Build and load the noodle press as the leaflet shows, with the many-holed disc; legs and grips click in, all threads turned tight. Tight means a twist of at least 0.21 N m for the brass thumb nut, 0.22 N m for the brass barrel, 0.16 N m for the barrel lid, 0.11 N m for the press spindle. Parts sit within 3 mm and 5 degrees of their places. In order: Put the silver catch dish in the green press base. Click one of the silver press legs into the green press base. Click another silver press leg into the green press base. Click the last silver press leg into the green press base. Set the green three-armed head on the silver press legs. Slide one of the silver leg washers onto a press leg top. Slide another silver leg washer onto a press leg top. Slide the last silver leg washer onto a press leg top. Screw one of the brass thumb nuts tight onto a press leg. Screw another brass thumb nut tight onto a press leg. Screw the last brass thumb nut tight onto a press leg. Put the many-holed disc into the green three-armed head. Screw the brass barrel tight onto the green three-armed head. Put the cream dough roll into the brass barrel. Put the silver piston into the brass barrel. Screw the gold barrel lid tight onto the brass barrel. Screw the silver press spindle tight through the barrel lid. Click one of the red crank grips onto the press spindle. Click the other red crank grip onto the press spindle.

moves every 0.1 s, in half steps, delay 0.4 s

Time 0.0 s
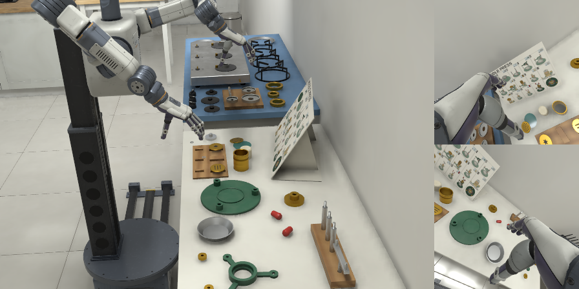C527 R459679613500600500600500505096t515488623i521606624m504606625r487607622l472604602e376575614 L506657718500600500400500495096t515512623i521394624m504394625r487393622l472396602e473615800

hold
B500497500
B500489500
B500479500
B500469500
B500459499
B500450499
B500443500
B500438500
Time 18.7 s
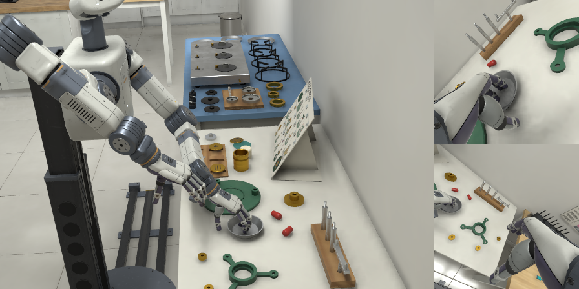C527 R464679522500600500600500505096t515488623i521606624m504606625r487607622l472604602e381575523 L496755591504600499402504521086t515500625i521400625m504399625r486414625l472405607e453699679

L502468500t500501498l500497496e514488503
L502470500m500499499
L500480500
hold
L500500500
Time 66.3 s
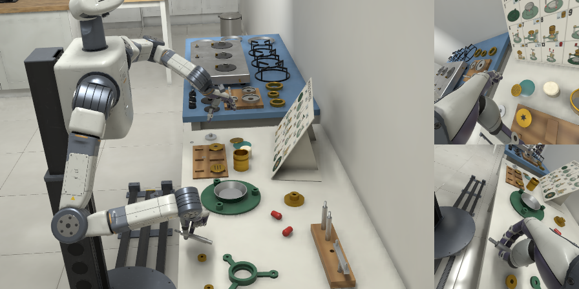C527 R462744571483598504525500597011t515533625i523558625m506558626r491541557l479541552e392706534 L489717728500600500433500425096t515528614i521378614m504377615r488378612l471381591e417656771

R551464586541526565500e557516554
R553468590542526561500
R549482588537522552500
R542504579530518539500
R528526557521514526500
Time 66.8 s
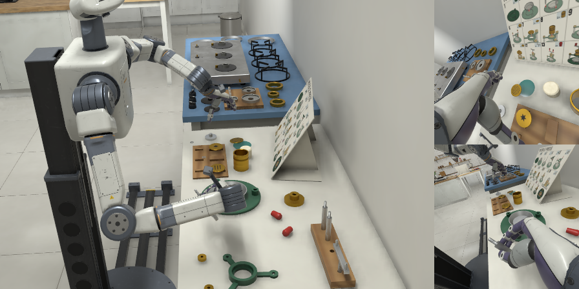C527 R476727597430558541549498587011t515533625i523558625m507558626r490542556l478542551e421708540 L489717728500600500433500425096t515528614i521378614m504377615r488378612l471381591e418656771

R513542528513508513500
R503540506506504505500
hold
R498504500
hold
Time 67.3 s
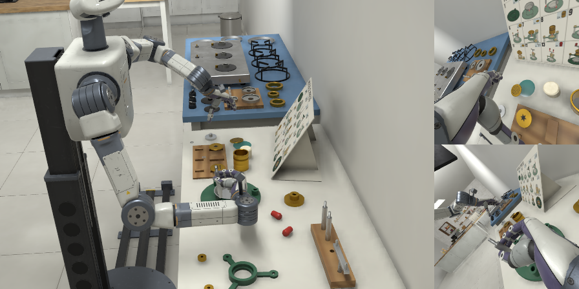C527 R488723619424509565565497576011t515533625i523558625m507558625r490542556l478542551e429713558 L489717728500600500433500425096t515528614i521378614m504377615r488378612l471381591e418656771

hold
R500502498498500502500
R500506498497502506500
R500508498
R498508498
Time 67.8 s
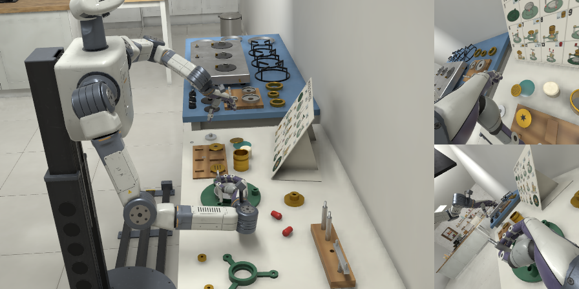C527 R488728620425506566566497575011t515533625i523558625m507558625r490542556l478542551e430714560 L489717728500600500433500425096t515528614i521378614m504377615r488378612l471381591e417656771

R500508500
R500508500
R500508500
R500508500
R500500500
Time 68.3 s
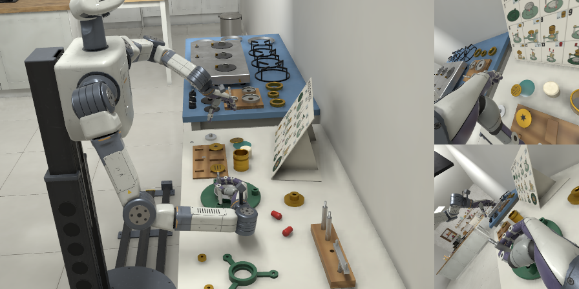C527 R488730620426505567567499574011t515533625i523558625m507558625r490542556l478542551e429714560 L489717728500600500433500425096t515528614i521378614m504377615r488378612l471381591e417656771

hold
hold
hold
hold
hold
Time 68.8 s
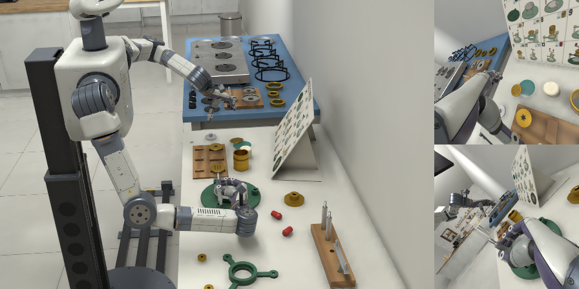C527 R488731620426505567567499575011t516533625i524558625m507558625r490542556l478542551e430714561 L489717728500600500433500425096t515528614i521378614m504377615r488378612l471381591e417656771

R500500500
R498498502498498500500
R498496502
R498496502
R496498502
R496502502
R500506502
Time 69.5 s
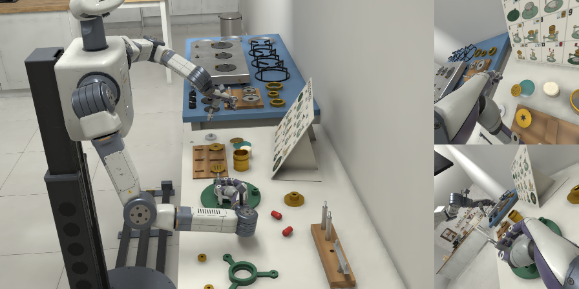C527 R488731620425505567567499575011t516533625i524558625m507558625r490542556l478542551e430714560 L489717728500600500433500425096t515528614i521378614m504377615r488378612l471381591e417656771

R500508500
R500508500
R500508500
R500508500
R500510500
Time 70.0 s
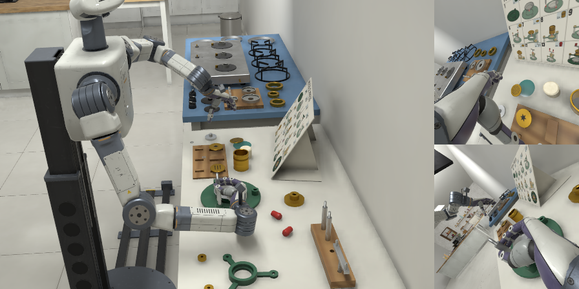C527 R487731620425505566566500575011t515533625i523558625m507558625r490542556l478542551e429714560 L489717728500600500433500425096t515528614i521378614m504377615r488378612l471381591e417656771

R500510500
R500508500
R500508500
R500506500t501520493m498488494r500501500
hold
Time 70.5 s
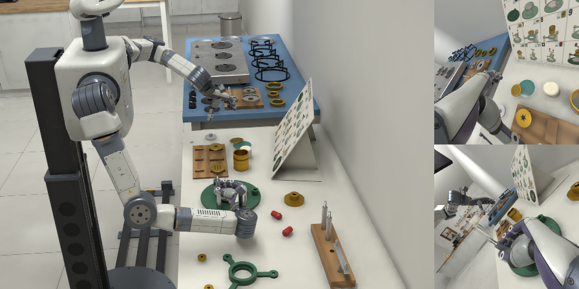C527 R487734620425505566566500575011t515533625i523558625m507558625r490542556l478542551e430714561 L489717728500600500433500425096t515528614i521378614m504377615r488378612l471381591e417656771

hold
R500504500t501524491i499490496m499487493
R500508498t501525490m499486493
R500512498
R498514500
R498518500t499525490i497489496
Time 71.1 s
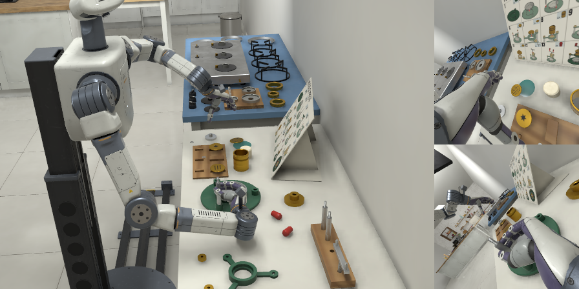C527 R487735620425505566566500575011t516533625i524558625m506558625r490543556l478542551e430714561 L489717728500600500433500425096t515528614i521378614m504377615r488378612l471381591e417656771

R498520500
R498520498
R498520500t495525490
R498522500
R498522502t494525490
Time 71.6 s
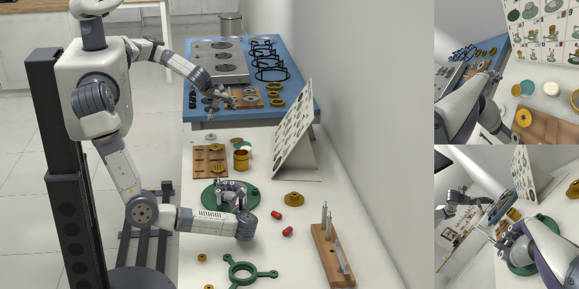C527 R487736620425505566566499575010t518534624i525559625m505558625r490543556l478542551e431713562 L489717728500600500433500425096t515528614i521378614m504377615r488378612l471381591e417656771

R498520502
hold
Rt493525490
hold
R498514500498500502500t492525490
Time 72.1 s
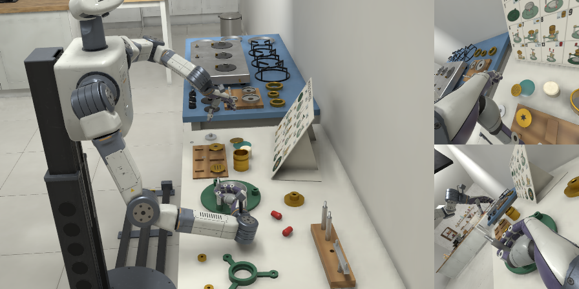C527 R487739620425505566566499575010t519533624i524559625m505558625r490543556l478542551e432713562 L489717728500600500433500425096t515528614i521378614m504377615r488378612l471381591e417656771

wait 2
R500508500t495516495i499493498m500491496
R500504500498500502500t499504499i500498499m500498499
R498504500t501499500i500502500m500502500
R498502500t501497500i500504500m500504500
Rt500494500i500507500m500507500r500500501l500500501
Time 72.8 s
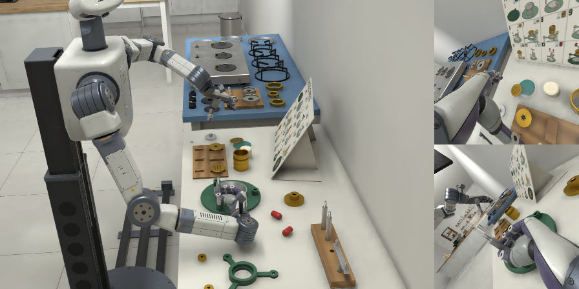C527 R487739620425504566566499575010t517533624i524559625m505558625r490543556l478542551e432713563 L489717728500600500433500425096t515528614i521378614m504377615r488378612l471381591e417656771

R500498498t499492499i500509500m500510500r500499502l500498504
R509496491502500500500t498494499i499506500m501507500r500498506l500499503
R520494484t498498500r500499504l501498505
R529490475m501500500l500500503
R535480470498500498500t499499500i500502500m500501500r500498503l500500503
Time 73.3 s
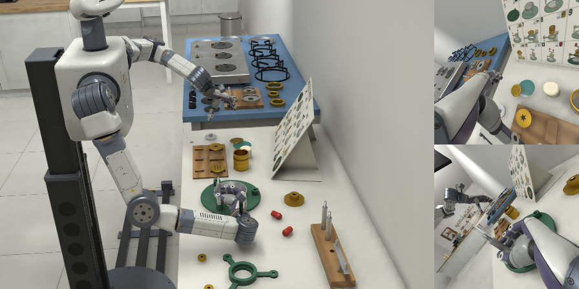C527 R487739620425504566566500575018t517529625i525562625m505562625r490543556l478542551e432713562 L489717728500600500433500425096t515528614i521378614m504377615r488378612l471381591e417656771

R537458474493502491500m500501500r500498504l500500502
R542438478488504485500
R565434473476506475500l501500501
R592440463466508464500r500501501l501500501
R609448457458510457500r500501501
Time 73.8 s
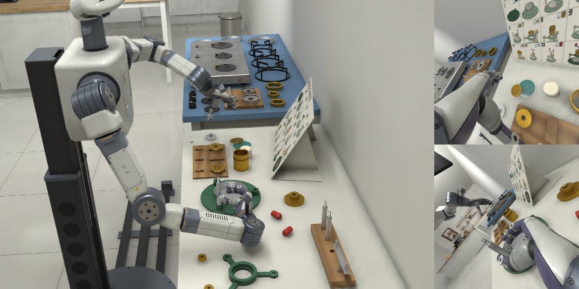C527 R493737615425504566566499575030t515524625i524569625m506569625r490541562l478540557e437711561 L489717728500600500433500425096t515528614i521378614m504377615r488378612l471381591e417656771

R613454456453512453500
R613456456445514448500l500499501
R609460457443514448500
R613462458441514450500
R613468460441514454500
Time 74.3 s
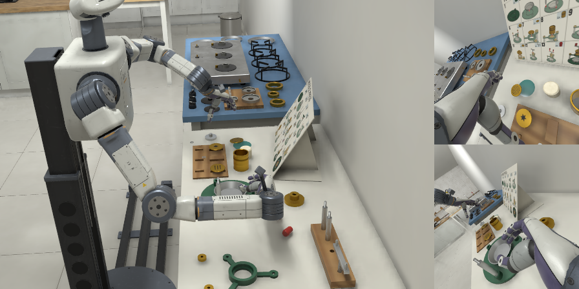C527 R514722606435540565570500571032t515523624i524570625m506570625r490540566l479540559e448702553 L489717728500600500433500425096t515528614i521378614m504377615r488378612l471381591e417656771

R613476460444514458500
R609484461448512462500
R600502466457510469500
R581522472468508477500
R548544485479504486500
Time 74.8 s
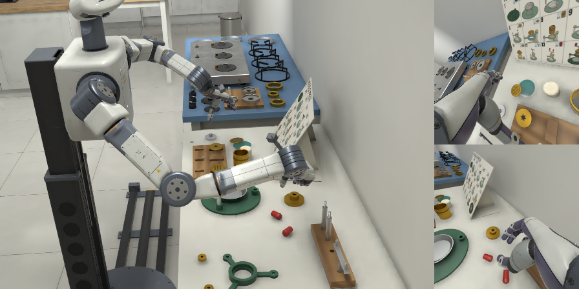C527 R546713593472590535579500562032t515523624i524570625m506570625r490540566l479539560e463687548 L489717728500600500433500425096t515528614i521378614m504377615r488378612l471381591e417656771

R519556494487502493500
R502542500
R498518500498500498500
hold
hold
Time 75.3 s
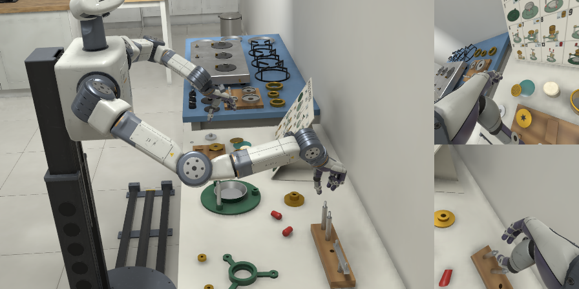C527 R570716584498600502583501555032t515523624i524570625m506570625r490540566l479539560e473677554 L489717728500600500433500425096t515528614i521378614m504377615r488378612l471381591e417656771

hold
hold
R500510500
R498524502
R498548502
R500564500500502498500
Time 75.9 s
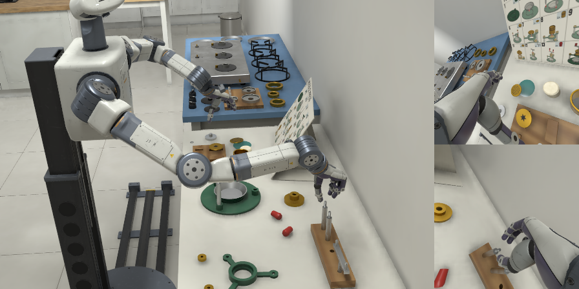C527 R571721584500600500584501555032t515523624i524570625m506570625r490540566l479539560e472678554 L489717728500600500433500425096t515528614i521378614m504377615r488378612l471381591e417656771

R500554500
R500536500500500500500
R500520500
R500512500
hold
